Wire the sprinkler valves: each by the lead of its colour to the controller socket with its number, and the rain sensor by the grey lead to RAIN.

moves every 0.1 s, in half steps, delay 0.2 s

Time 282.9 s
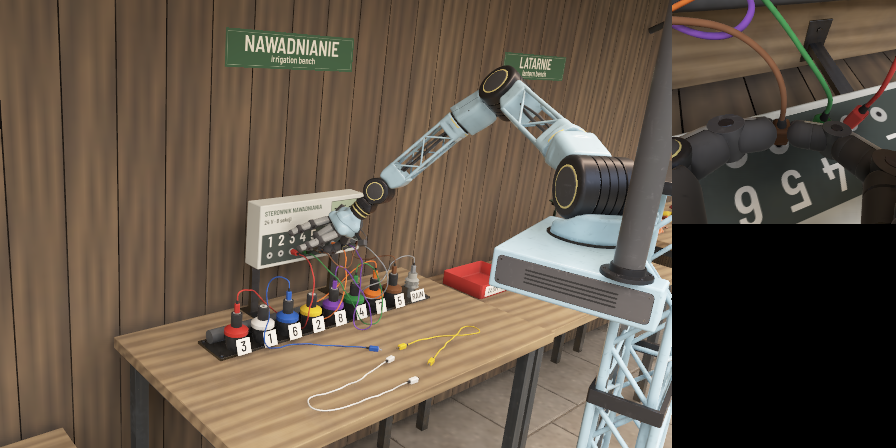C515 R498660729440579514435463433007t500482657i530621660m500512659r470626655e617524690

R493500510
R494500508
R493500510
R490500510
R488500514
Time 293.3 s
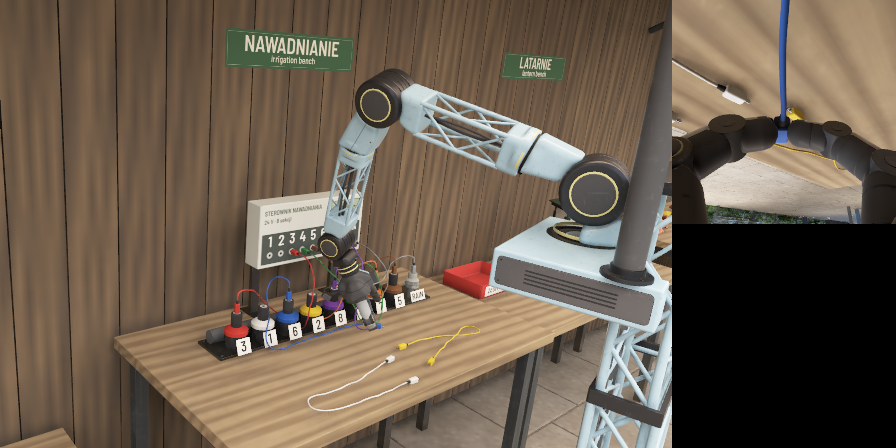C515 R541690674543590505490500599006t500483658i530626656m500513660r470626655e534520627

R492398502486436518500
R488394510488430518500
R485392519491424518500e595386517
R478402541494420515500
R473418560497418514500
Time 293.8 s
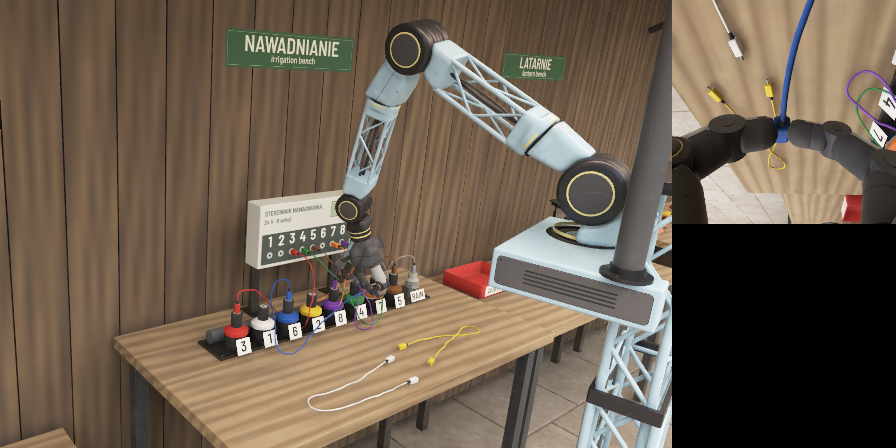C515 R538665675523596513438504578006t500483658i530626656m500513660r470626655e553490628

R467444580502420513500
R464466594505420512500
R462486602510420510500
R461500606516420508500
R461508604519422508500
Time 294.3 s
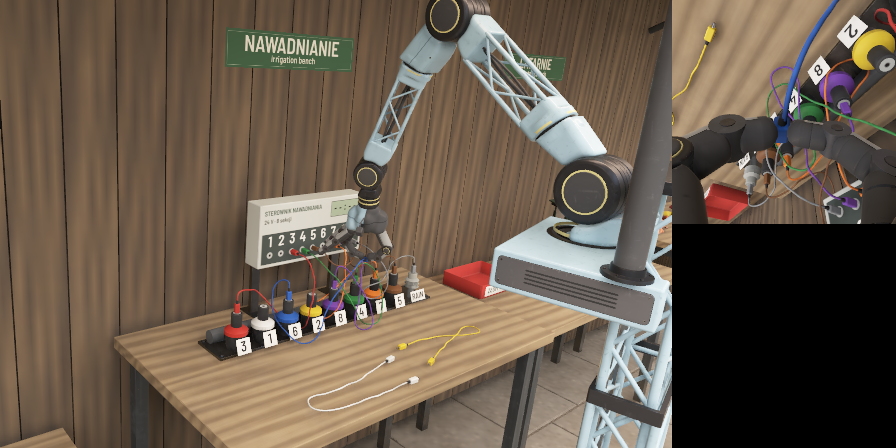C515 R529648693499597523402495517006t500483658i530626656m500513660r470626655e572480640

R460514601520426506500
R461520595522434505500
R462526588522442505500
R460532574520450504500
R461536565520458501500
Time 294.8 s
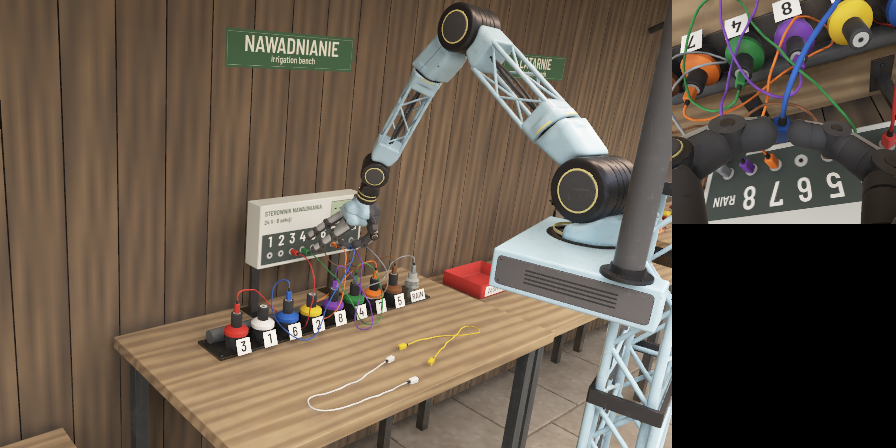C515 R518651718477592531412494454006t500483658i530626656m500513660r470626655e579490655

R462542554517468502500
R464540542512476502500
R477528526508488502500
hold
R497502501502500501500
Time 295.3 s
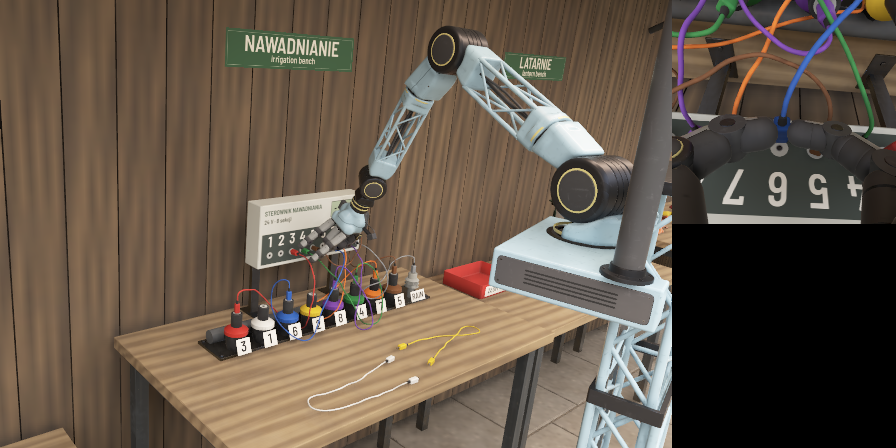C515 R509659732466588534430501428006t500483658i530626656m500513660r470626655e574502661

hold
hold
hold
hold
hold
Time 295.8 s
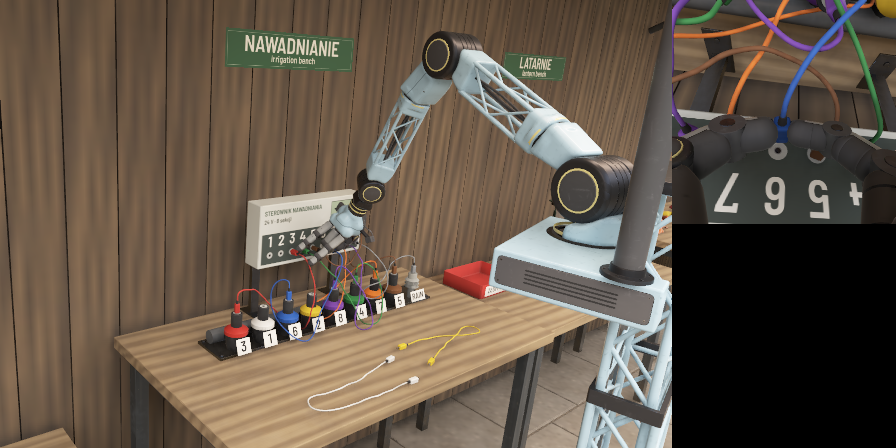C515 R508660733466587535431502428006t500483658i530626656m500513660r470626655e572503660

hold
hold
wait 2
R494498508500502500500
R484496517
R486494518498502499500
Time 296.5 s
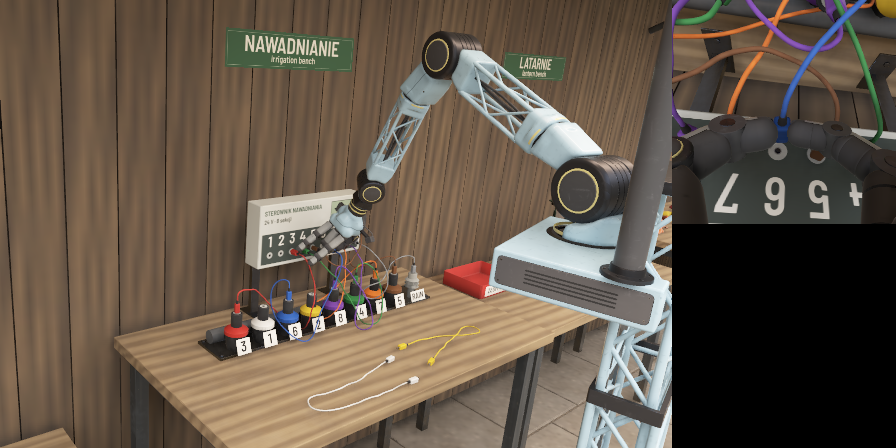C515 R508660733466587535430502428006t500483658i530626656m500513660r470626655e572503660

R493496512
R497498505
hold
hold
R502500501
